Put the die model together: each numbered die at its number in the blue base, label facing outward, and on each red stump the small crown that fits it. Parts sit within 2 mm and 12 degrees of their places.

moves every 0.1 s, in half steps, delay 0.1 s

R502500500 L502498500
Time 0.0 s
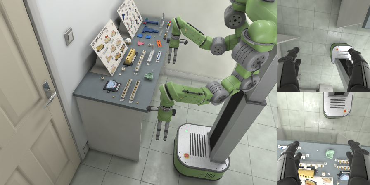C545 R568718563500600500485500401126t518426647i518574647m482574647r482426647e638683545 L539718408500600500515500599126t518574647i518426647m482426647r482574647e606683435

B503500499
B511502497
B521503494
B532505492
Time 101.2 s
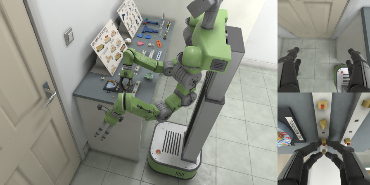C545 R484760515488586451597500475010t518488647i518514648m482510647r482491647e564733547 L464725412455589512526500597126t518574647i518426647m482426647r482574647e540721435

Rt500504498i500494497m500497498r500504498
Rt500510497i500486495m500490495r500510495
Rt500514494i500479491m500484491r500517491
Rt500516493i500477489m500482490r500518490
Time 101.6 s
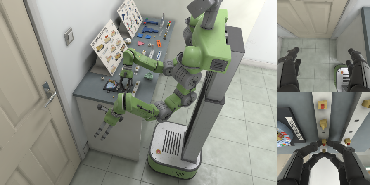C545 R484760515488586451597499475010t518489647i518514647m482507646r482494646e564733547 L464725412455589512526500597126t518574647i518426647m482426647r482574647e540721434

R502494502m500483491
R502486502i500477489
R502472502
R504460501i500478490
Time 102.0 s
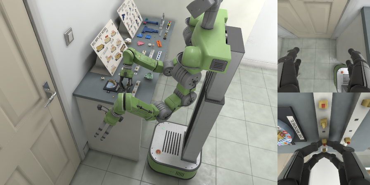C545 R484758515488586451597500475007t518490646i518513647m482506645r482495645e564733547 L464725412456589512526500597126t518574647i518426647m482426647r482574647e540721434

R498456502500506500500
R489458504500516500500
R481468504500524500500
R476484507500530500500
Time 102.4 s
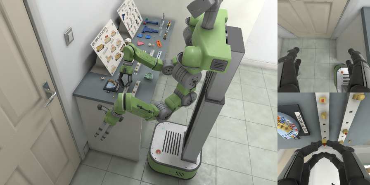C545 R482750515484586452595500468007t518490646i518513647m482506645r482495645e562730547 L464725412455589512526500597126t518574647i518426647m482426647r482574647e540721435

R472496508500536500500
R470498508500540500500
R468498507502540502500
R470498508502540502500
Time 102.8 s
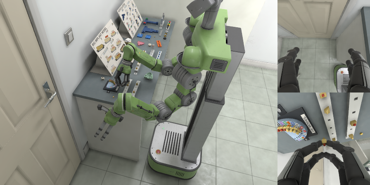C545 R474749517471587459582500442007t518490646i518513647m482506645r482495645e560732546 L464725412455589512526500597126t518574647i518426647m482426647r482574647e540721435

R470500508500540500500
R469498510500540500500
R469498510500540502500
R469498510500540502500
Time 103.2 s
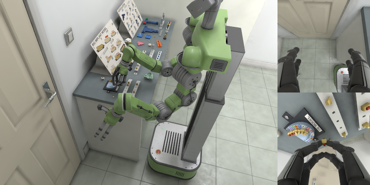C545 R468749519462587468565500424007t518490646i518513647m482506645r482495645e559732545 L464725412455589512526500597126t518574647i518426647m482426647r482574647e540721435

R469498510500540500500
R470500508500538500500
R470498508500538500500
R471498510500540502500
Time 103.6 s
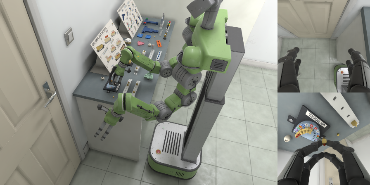C545 R461749520455587479541500409007t518490646i518513647m482506645r482495645e557732543 L464725412455589512526500597126t518574647i518426647m482426647r482574647e540721435

R471496510500540502500
R472500508500540500500
R472498508502538500500
R474498509502534500500
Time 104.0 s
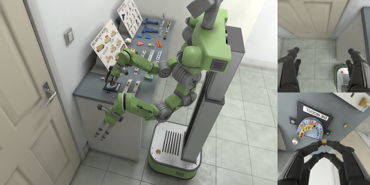C545 R454749522451587493514499401007t518490646i518513647m482506645r482495645e553731540 L464725412455589512526500597126t518574647i518426647m482426647r482574647e540721435

R478498507500530500500
R482498506500528502500
R484502507500524502500
R489504506500518500500
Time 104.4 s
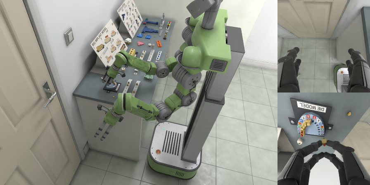C545 R450749524450587504493500400007t518490646i518513647m482506645r482495645e549729537 L464725412456589512526500597126t518574647i518426647m482426647r482574647e540721435

R491506504500512500500
R495508503500508500500
R500508502500506502500
hold
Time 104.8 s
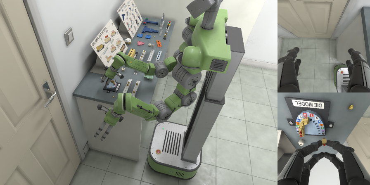C545 R447751525451587508484500401007t518490646i518513647m482506645r482495645e547728536 L464725412456589512526500597126t518574647i518426647m482426647r482574647e540721435

R502500500
hold
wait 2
R502504509496500499500
R503510515492500500500
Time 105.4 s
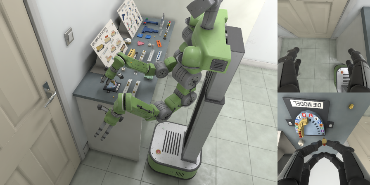C545 R447751524450586508483500401007t518490646i518513647m482506645r482495645e547729536 L464725412456589512526500597126t518574647i518426647m482426647r482574647e540721435

R504514519492500500500
R504516517
R504512511
R505508507i500479491
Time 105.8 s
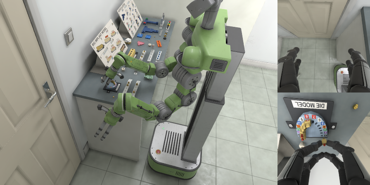C545 R448754527450587504483495402007t518490646i518513647m482506645r482495645e548730539 L464725412455589512526500597126t518574647i518426647m482426647r482574647e540721435

R503506507
R503506505
R502508502
R502510500
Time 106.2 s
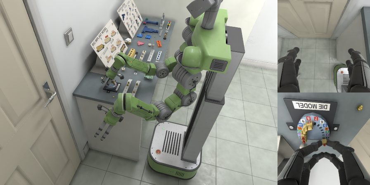C545 R448756528450587504483495402007t518490646i518513647m482506645r482495645e549731539 L464725412455589512526500597126t518574647i518426647m482426647r482574647e540721435

R502514500
R504516501
hold
R502510502
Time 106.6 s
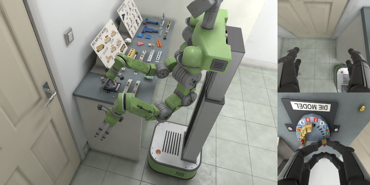C545 R448757528450587504483495402007t518491646i518513647m482506645r482495645e550732539 L464725412455589512526500597126t518574647i518426647m482426647r482574647e540721435

hold
hold
R502500500t500511496i500484494m500487494r500513494
R502494500t500504498i500494498m500495498r500504498
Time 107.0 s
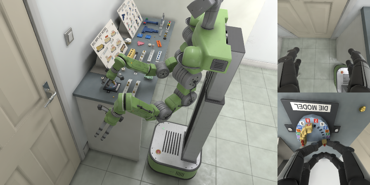C545 R448758528450587504483495402007t518491646i518513647m482506645r482495645e549732539 L464725412455589512526500597126t518574647i518426647m482426647r482574647e540721435

R502486498504500499500t500499500i500501500m500501500r500499500
R502478498i500501500m500501500r500499500
R502480498504500501500t500499500i500502500m500502500r500499500
Rt500497500i500503500m500504500r500496500
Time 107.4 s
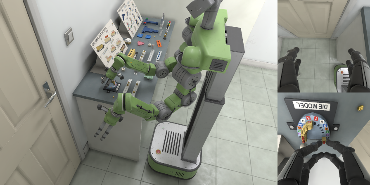C545 R448755528451587506483498401009t518490646i518514647m482508646r482493646e549731539 L464725412456589512526500597126t518574647i518426647m482426647r482574647e540721435

Rt500495500i500503500m500507500r500492500
Ri500501500
Ri500499500m500505501
R502498500t500503500i500496500m500498501r500502501
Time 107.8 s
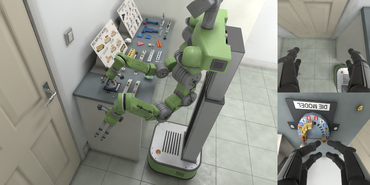C545 R448755528451587507483498401016t518485646i518517647m482514646r482487646e549731538 L464725412455589512526500597126t518574647i518426647m482426647r482574647e540721435

R502492500502500500500t500505500i500494499
R502486498504500501500i500494499m500495500r500504500
R502488498t500505500i500494500m500494500r500505500
R502494500t500505500i500495500m500495500r500505500
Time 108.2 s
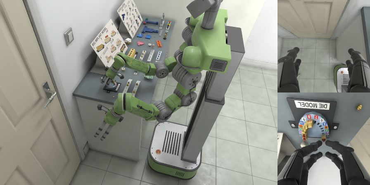C545 R448753528451587508483500401006t518489646i518511646m482511647r482489647e548730538 L464725412455589512526500597126t518574647i518426647m482426647r482574647e540721435

Rt500505500i500495500m500495500r500505500
R502502502t500502500i500497500m500498500r500503500
R502506502t500506497i500490495m500490495r500510495
R504510501t500515492i500478488m500478488r500522488
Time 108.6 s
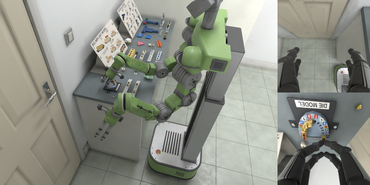C545 R448754528451587508483500401000t518493647i518508647m482507647r482493647e548730538 L464725412456589512526500597126t518574647i518426647m482426647r482574647e540721435

R504512501t500516491i500476486m500475486r500524486
R504514501t500515492i500478488m500477487
R502516502i500477488m500476487r500524487
R502514502t500514493i500479489m500479488r500521488
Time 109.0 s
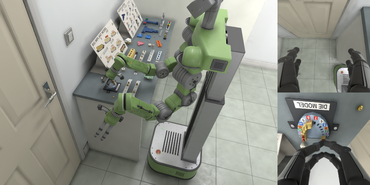C545 R448755528450586508483500401000t518495646i518505645m482505646r482495646e549730538 L464725412455589512526500597126t518574647i518426647m482426647r482574647e540721435

R504514501t501510496i500485494m500485493r500515493
R504516501t501505498i500492497m500491496r500508496
Rm500492497r500508497
Rm500491496
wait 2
R503510503t500502499i500497499m500496498r500505498
R503504503t500499500i500500501m500499500r500501500
R502502500t500499500i500501500m500501500r500499500
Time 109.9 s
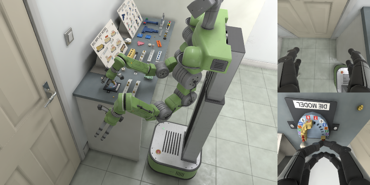C545 R448755528450586508483500401000t518494646i518505645m482506646r482494647e548730538 L464725412455589512526500597126t518574647i518426647m482426647r482574647e540721435

R504496501t500498500i500502500m500501500r500498500
R506488501500498500500t500497501i500503500m500502500r500498500
R508480500500494500500t500496500i500504500m500503499r500497499
R515478497500488500500t500491501i500509501m500509500r500491500
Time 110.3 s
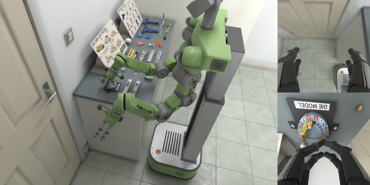C545 R448754528451587508484500401000t518492646i518507646m482507647r482492647e548730538 L464725412456589512526500597126t518574647i518426647m482426647r482574647e540721435

R524484495500482500500t500492500
R530490492500476500500i500507501
R535496489500472500500
R541498489500468500500
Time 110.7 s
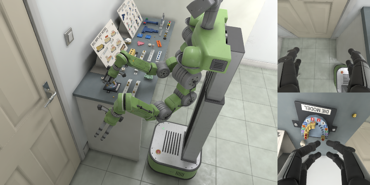C545 R452751526450587502496500400015t518484646i518515646m482515647r482484647e551731539 L464725412456589512526500597126t518574647i518426647m482426647r482574647e540721435

R546500487500464500500m500501500
R546498487500462500500
R546500487500462500500
R546498486498460500500
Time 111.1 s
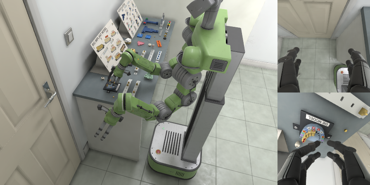C545 R460751523451587491520501402017t518483646i518517647m482517647r482483647e558734541 L464725412456589512526500597126t518574647i518426647m482426647r482574647e540721435

R548500486498460500500
R548498488500462500500
R548500488500462500500
R546500486500462498500
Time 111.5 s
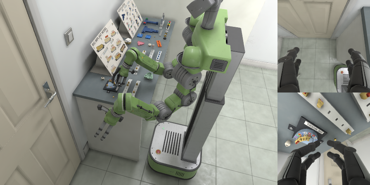C545 R470751520455586477546501411017t518483646i518517647m482517647r482483647e564736544 L464725412456589512526500597126t518574647i518426647m482426647r482574647e540721435

R546500487500462498500
R548500488498462500500
R548500488498462500500
R548500488500462500500
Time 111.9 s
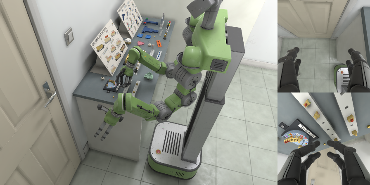C545 R479751517463586466568500427017t518483646i518517647m482517647r482483647e569736545 L464725412456589512526500597126t518574647i518426647m482426647r482574647e540721434

R548498488500462500500
R548498488500462500500
R548500488500462498500
R545500489500464498500
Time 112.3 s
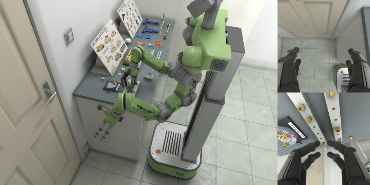C545 R489751514473586457585501448017t518483646i518517647m482517647r482483647e572736546 L464725412456589512526500597126t518574647i518426647m482426647r482574647e540721434

R539502490500468500500
R535510491500472500500
R528522492500478500500
R519532496498488498500
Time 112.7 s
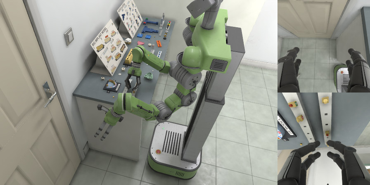C545 R498751511484587453595501469017t518483646i518517647m482517647r482483647e575735546 L464725412456589512526500597126t518574647i518426647m482426647r482574647e540721434

R508536500
R502530502500498500500
R502522502
R502510500
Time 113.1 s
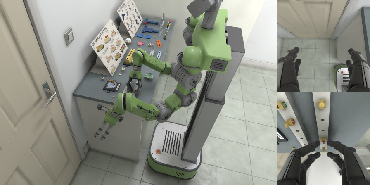C545 R500758511488587452597500475017t518483646i518517647m482517647r482483647e577737546 L464725412456589512526500597126t518574647i518426647m482426647r482574647e540721434

hold
hold
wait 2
Rt500504501i500495500m500494500r500506500
hold
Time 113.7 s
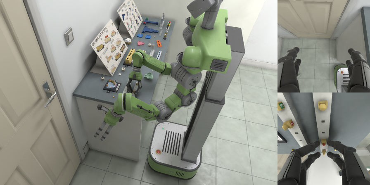C545 R500760511487587452597500475017t518483646i518517647m482517647r482483647e578737546 L464725412455589512526500597126t518574647i518426647m482426647r482574647e540721434

Rt500505500i500495500m500494500r500506500e506494499
Rt500506500i500495500m500494500r500506500
Rt500501500i500499500m500494500r500506500
Rt500501499i500500499m500494499r500506499
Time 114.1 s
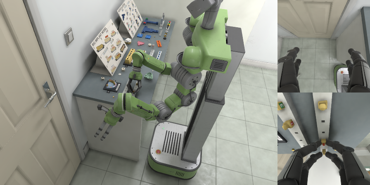C545 R500760511487587452597500475010t518488647i518513647m482511647r482489647e578737546 L464725412455589512526500597126t518574647i518426647m482426647r482574647e540721434

Rt500505498i500493498m500496498r500504498
Rt500511495i500486494m500490494r500510494
R502500500t500515494i500479491m500483491r500517491
Rt500516493i500478489m500482490r500518490
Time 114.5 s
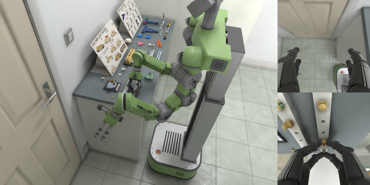C545 R500760511487587452597500475007t518489647i518512647m482506645r482494645e578737547 L464725412456589512526500597126t518574647i518426647m482426647r482574647e540721434

R502496502i500478490m500483491r500517491
R503486503
R502474500
R502462500
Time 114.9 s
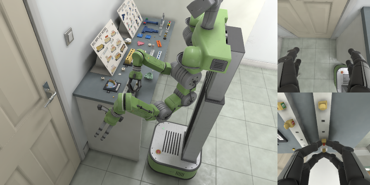C545 R500758511487587452597500475006t518490647i518512647m482505645r482495645e578736547 L464725412456589512526500597126t518574647i518426647m482426647r482574647e540721434

R496458501500506500500
R487458505500514500500
R476468507500522500500
R467482509500528500500
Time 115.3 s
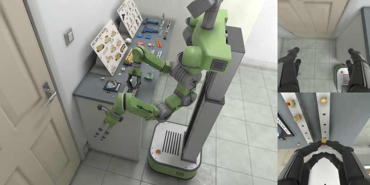C545 R498750511484587453595500469006t518490647i518512647m482505645r482495645e575734546 L464725412455589512526500597126t518574647i518426647m482426647r482574647e540721434

R461494510500534500500
R459498511500536500500
R457498511500538502500
R457498511500538502500
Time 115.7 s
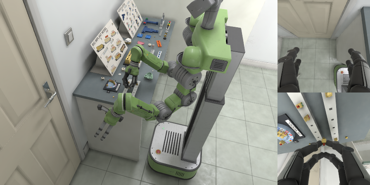C545 R489749513474587458585500447006t518490647i518512647m482505645r482495645e571734546 L464725412455589512526500597126t518574647i518426647m482426647r482574647e540721434

R457498511500538502500
R458498513500538500500
R458498513500538500500
R458498513500538502500
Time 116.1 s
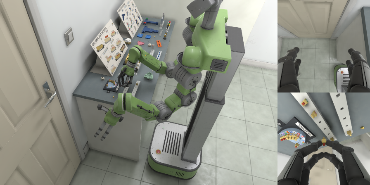C545 R479749516464587466568500426006t518490647i518512647m482505645r482495645e568735545 L464725412455589512526500597126t518574647i518426647m482426647r482574647e540721435

R456500513500538502500
R458500513500538500500
R459498511500538500500
R459498511502538502500
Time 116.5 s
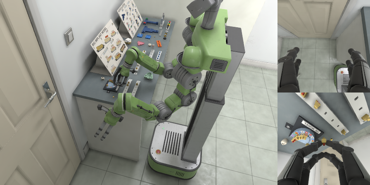C545 R470749518456587477545499411006t518490647i518512647m482505645r482495645e563735543 L464725412455589512526500597126t518574647i518426647m482426647r482574647e540721435

R459498511502538502500
R458498513500538500500
R461498512500536500500
R465498511500534502500
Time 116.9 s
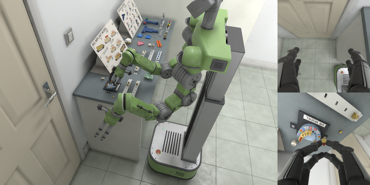C545 R460749521452587490520500402006t518490647i518512647m482505645r482495645e557733541 L464725412455589512526500597126t518574647i518426647m482426647r482574647e540721435

R469498510500528502500
R476500509500524500500
R480500508500522500500
R482504506500518502500
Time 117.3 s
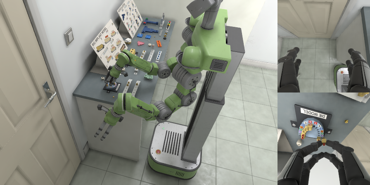C545 R454749523450587500500500400006t518490647i518512647m482505645r482495645e552731538 L464725412455589512526500597126t518574647i518426647m482426647r482574647e540721435

R487506505500512502500
R493510505500508500500
R499508504
R502504502
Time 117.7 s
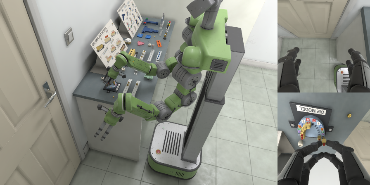C545 R451751524450587504492500400006t518490647i518512647m482505645r482495645e550730537 L464725412455589512526500597126t518574647i518426647m482426647r482574647e540721435

hold
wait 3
R501502506500502500500
R502506511
R503510515
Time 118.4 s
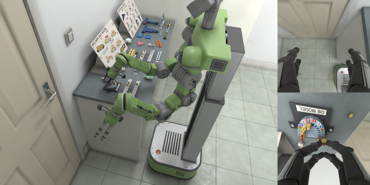C545 R451752525450587504491500400006t518490647i518512647m482505645r482495645e550731537 L464725412455589512526500597126t518574647i518426647m482426647r482574647e540721435

R503512515
R501510513
R500508508
R499506506
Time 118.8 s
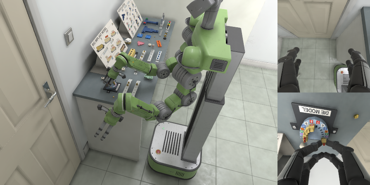C545 R451754527451587504491500400006t518490647i518512647m482505645r482495645e551732539 L464725412455589512526500597126t518574647i518426647m482426647r482574647e540721435

R502506502
R502508502
R502510500
R502512500
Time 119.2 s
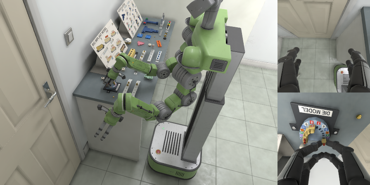C545 R450756527450587505491500400006t518490647i518512647m482505645r482495645e551732539 L464725412455589512526500597126t518574647i518426647m482426647r482574647e540721435

R502514500
R503514503
hold
hold
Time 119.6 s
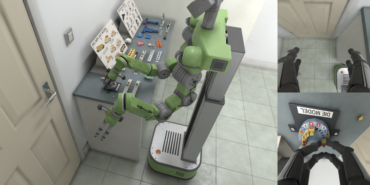C545 R451757527450587504491500400006t518490647i518512647m482505645r482495645e551733539 L464725412455589512526500597126t518574647i518426647m482426647r482574647e540721435

R502506500
hold
hold
R502498502t501511496i500483493m500487494r500513494
